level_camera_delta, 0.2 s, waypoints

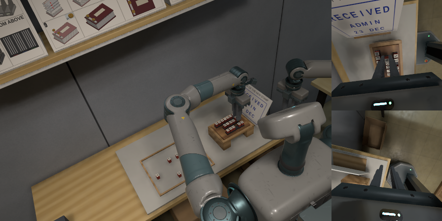R 422 1008 930, 0 100 -1, 55 -1 -83, 28. L 188 1029 964, 0 100 0, 48 0 -88, 15. Base. Camera 1968, -12 69 72, 99 17 0

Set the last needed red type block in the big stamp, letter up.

L500504499500500500494 B500500500
